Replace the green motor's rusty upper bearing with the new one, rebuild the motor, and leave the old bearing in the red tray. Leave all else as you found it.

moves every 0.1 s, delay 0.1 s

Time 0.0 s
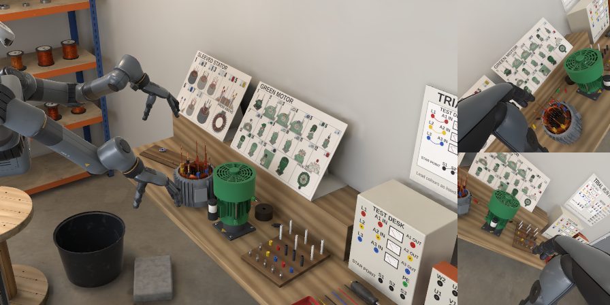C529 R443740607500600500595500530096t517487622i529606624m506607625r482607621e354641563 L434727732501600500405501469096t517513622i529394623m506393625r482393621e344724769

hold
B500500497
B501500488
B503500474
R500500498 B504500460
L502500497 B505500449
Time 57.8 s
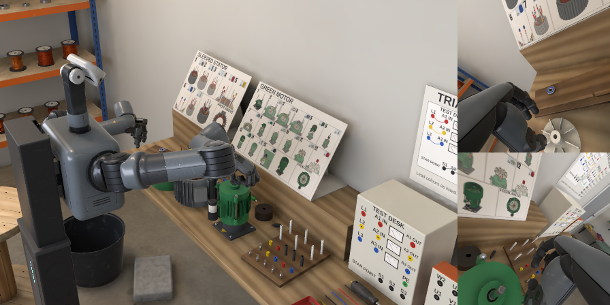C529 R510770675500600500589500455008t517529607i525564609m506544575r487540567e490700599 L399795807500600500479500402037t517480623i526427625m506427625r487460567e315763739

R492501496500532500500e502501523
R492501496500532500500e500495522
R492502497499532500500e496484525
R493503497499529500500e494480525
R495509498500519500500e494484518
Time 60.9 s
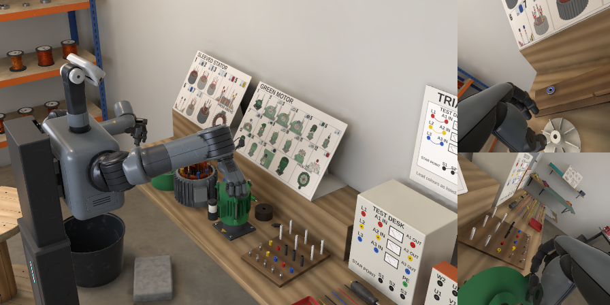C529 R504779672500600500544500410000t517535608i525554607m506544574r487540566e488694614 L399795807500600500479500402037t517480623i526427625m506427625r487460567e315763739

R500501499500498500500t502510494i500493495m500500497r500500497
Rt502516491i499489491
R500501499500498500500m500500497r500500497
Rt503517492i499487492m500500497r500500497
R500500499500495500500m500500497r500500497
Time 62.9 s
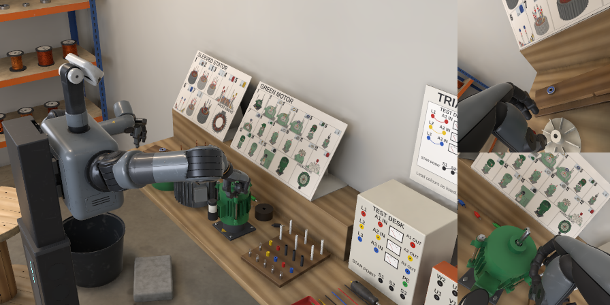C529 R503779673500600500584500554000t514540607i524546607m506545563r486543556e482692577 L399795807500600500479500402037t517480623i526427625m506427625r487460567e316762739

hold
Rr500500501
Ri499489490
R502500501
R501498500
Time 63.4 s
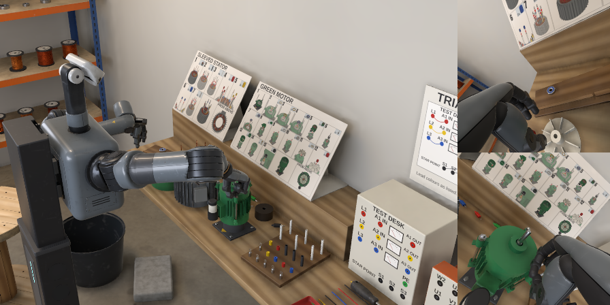C529 R503779673500600500584500554000t513540607i524545607m506545563r486543556e482692577 L399795807500600500479500402037t517480623i526427625m506427625r487460567e315762739

R501495501t507518490
R502492501i499489491
R502490501 L501500500
R500492500t504497502i500506503m500499505r500498504
R500495499m500499507r500498506
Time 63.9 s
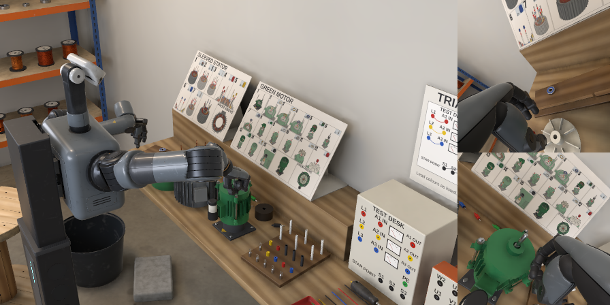C529 R503775673500600500584500554000t513547605i524544605m506545564r486543557e481691576 L399795807500600500479500402037t517480623i526427625m506427625r487460567e316762739

Rm500499508r500498507
Rm500500506r500499505
Rt504498501i501504502m500500504r500499504
Rt503497501m500500503
hold
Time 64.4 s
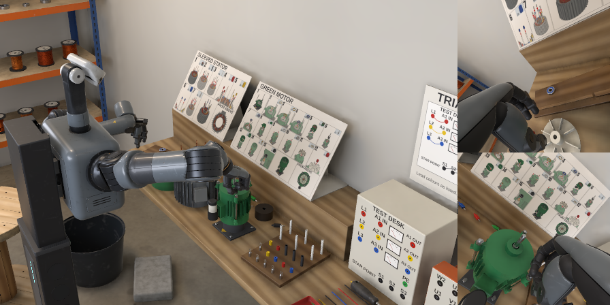C529 R503775673500600500584500554000t513544607i524548607m506544573r487540566e480690576 L399795807500600500479500402037t517480623i526427625m506427625r487460567e316762739

Ri500504502r500500501
Rt503497500
R502498501t502496500i501505501
R504497501t501492500i501509500
R505497501t501489500i501511500
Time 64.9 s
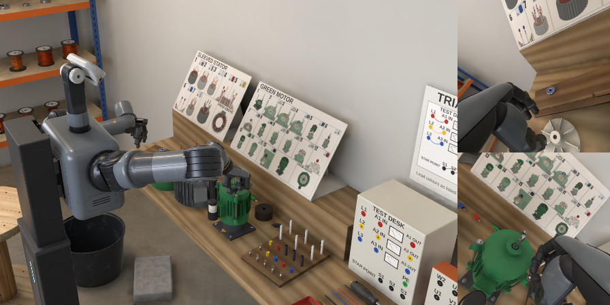C529 R504774673500600500584500554000t516538608i525555609m506544574r487540567e480690576 L399795807500600500479500402037t517480623i526427625m506427625r487460567e316762739

R505499501
hold
Rt500499500i500501500
hold
Rt501501500i500499500
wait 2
R500500499500516500500
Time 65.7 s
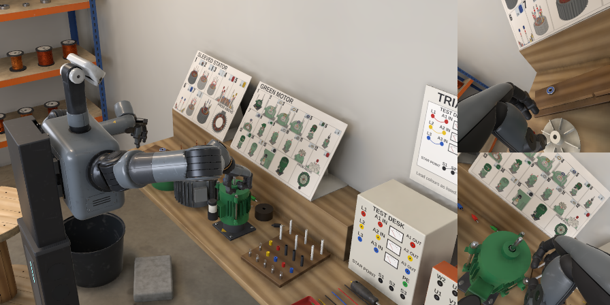C529 R505774673500600500584500554006t517530608i525562609m506544574r487540567e480690576 L399795807500600500479500402037t517480623i526427625m506427625r487460567e316762739

R499501499500531500500e509496525
R498501500500537500500
R499500501499538499500 L499501501
R498501500499539500500e509497538
R498501499499539500500
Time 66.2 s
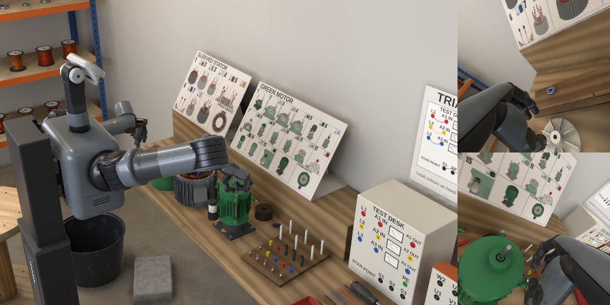C529 R505774673500600500600500500006t517530608i525562609m506544574r487540567e484689588 L399795807500600500479500402037t517480623i526427625m506427625r487460567e316762739

R499501499499538500500
R499501499499537500500e503500534
R498501499499538499500
R498500500499538499500
R499501500500538500500
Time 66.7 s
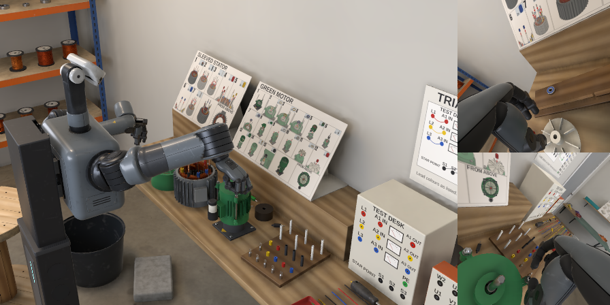C529 R504775672500600500571500429006t517530608i525562609m506544574r487540567e487690608 L399795807500600500479500402037t517480623i526427625m506427625r487460567e315762739

R499502499500535500500
R499504499499523500500e500504514
R499507499499509500500e500502508
R499508500500502500500
R500508499
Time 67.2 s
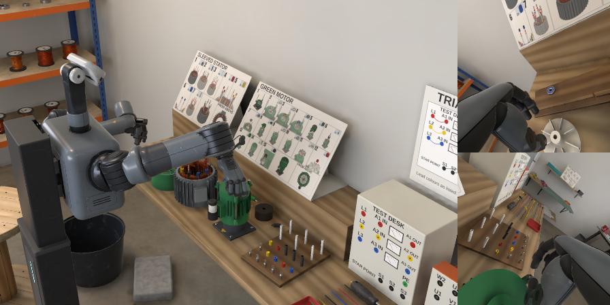C529 R504778672500600500541500409006t517530608i525562609m506544574r487540567e488692615 L399795807500600500479500402037t517480623i526427625m506427625r487460567e315762739

hold
R501502500
hold
hold
Rt500502500i500497500
Rt500504500i500495500
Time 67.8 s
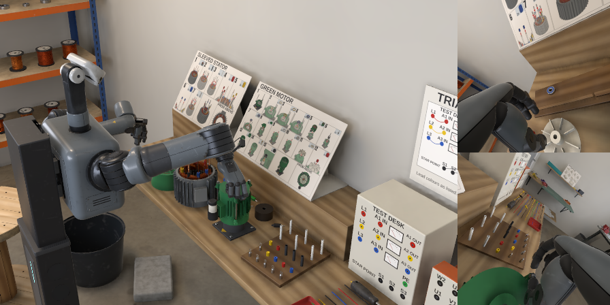C529 R504779672500600500541500409006t517530608i525562609m506544574r487540567e488693615 L399795807500600500479500402037t517480623i526427625m506427625r487460567e315762739

Ri500495500
Rt500503500i500495500
Rt500498500i500495500
Ri500495500
Rt500499500
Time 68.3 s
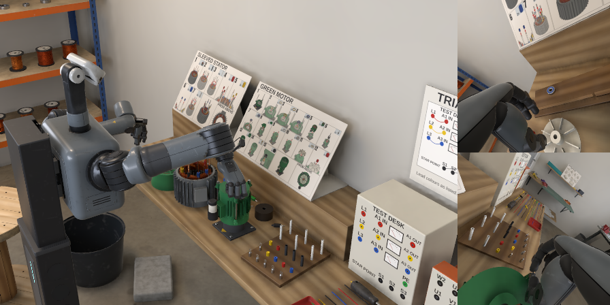C529 R504779672500600500542500409000t517532608i525555609m506544574r487540567e488693615 L399795807500600500479500402037t517480623i526427625m506427625r487460567e315762739

Rt501509496i499492495m500500499r500500499
Rt502518491i499487489m500500497r500500497 L500500500
R499500501t502516492
Rt503514494i499487491m500500497r500500497
Rt505516493i499485490m500500497r500500497
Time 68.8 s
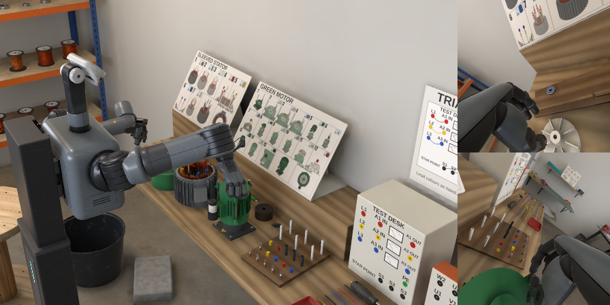C529 R504779672500600500541500409000t515534607i525554609m506544572r487540564e488693615 L399795807500600500479500402037t517480623i526427625m506427625r487460567e316762739

Rt505518491i499483488m500500497r500500497
Rt505520489i498481485m500500497r500500497
Rt506522487i498479483m500500497r500500497
R499500499500499500500t506524485i498477480m500500497
R499500499500492500500t507524485m500500497r500501498
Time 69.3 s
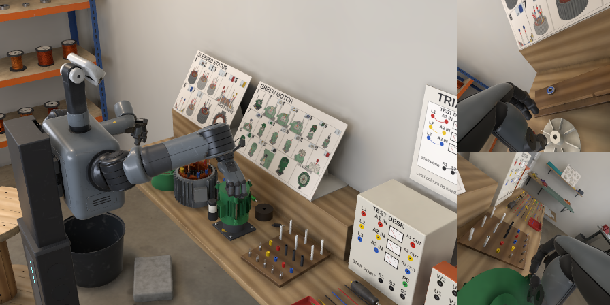C529 R504779672500600500542500409000t515535607i525554610m506544567r487540559e488693615 L399795807500600500479500402037t517480623i526427625m506427625r487460567e315762739

R499500499500485500500m500500497
R500500499500482500500m500501498r500501499
R500500499500481501500
R500500499500481500500r500501499
R500500499500481500500
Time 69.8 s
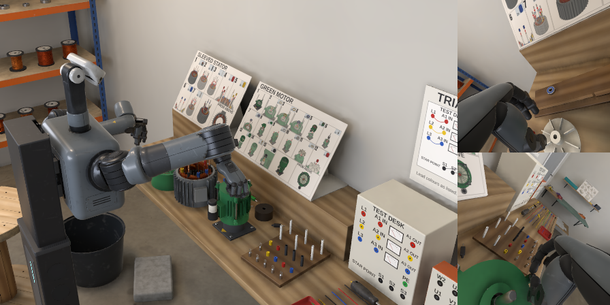C529 R505779672500600500565500424000t515535608i525554610m506545564r487541558e488692610 L399795807500600500479500402037t517480623i526427625m506427625r487460567e315762739

R500500499500481500500e499496488
R500500499500481500500
R500500499500481500500
R501500499500482500500
R500500499500489500500
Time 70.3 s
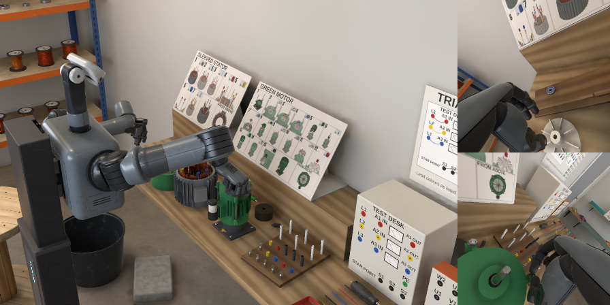C529 R505779672500600500587500451000t515535608i525554610m506545564r487542557e487691603 L399795807500600500479500402037t517480623i526427625m506427625r487460567e315762739

hold
hold
R500501499500499500500t508523485i499478481r500501499
R501501499500495500500t507521488i498480484m500500499
R501501499500479500500t507519489i499481485e497496482
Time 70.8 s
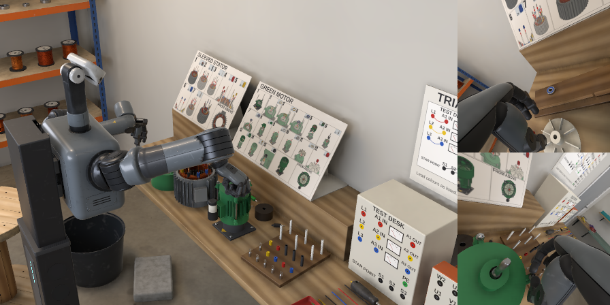C529 R505779672500600500591500458000t515535608i525554610m506545564r486543556e487691602 L399795807500600500479500402037t517480623i526427625m506427625r487460567e315762739

R502501500501461501500
R502501501501451501500t507518490i499482486
R502501501500450500500e490501456
R502501502500449500500
R502501503500449500500
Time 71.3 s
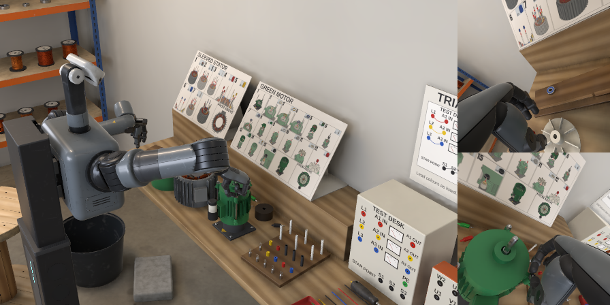C529 R505779673500600500595500531000t516534608i525554610m506545563r486543556e483690581 L399795807500600500479500402037t517480623i526427625m506427625r487460567e316762739

R501501503501449500500e487498472
R501501502501451500500t507517491i499483487
R501501502500462500500
R501501502500474500500
R501502502500481501500
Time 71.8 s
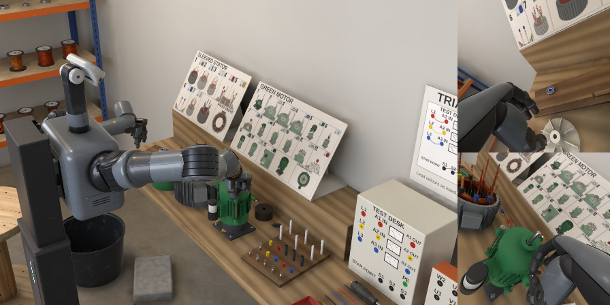C529 R505779674500600499542500591000t516534608i525554610m506545563r486543556e478687575 L399795807500600500479500402037t517480623i526427625m506427625r487460567e316763739

R501502501500482501500
R502501501500482500500e499483517
R502501502500481499500e502494510
R501502502500480500500
R500502502500479501500e509524493
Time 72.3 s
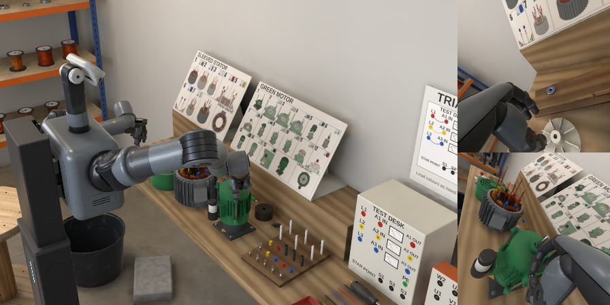C529 R505778674501600500509500600000t517533608i524553610m506545563r486543556e479683580 L399795807500600500479500402037t517480623i526427625m506427625r487460567e315762739

R500502501500478501500
R500502501500477500500
R499502502500469500500
R499502502500458501500
R499501501501450502500e516523528 L502500500
